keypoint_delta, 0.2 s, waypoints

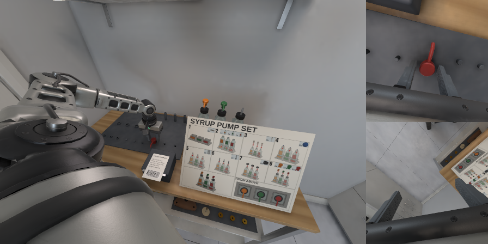R 434 113 -48, 0 100 0, -71 0 70, 110. L -163 509 465, 0 100 0, -97 0 23, 42. Base. Head 44 40. Camera 545, 0 64 77, 100 0 0

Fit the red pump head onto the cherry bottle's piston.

R500500500 L499500500502500500502499500 B500500500 E499500
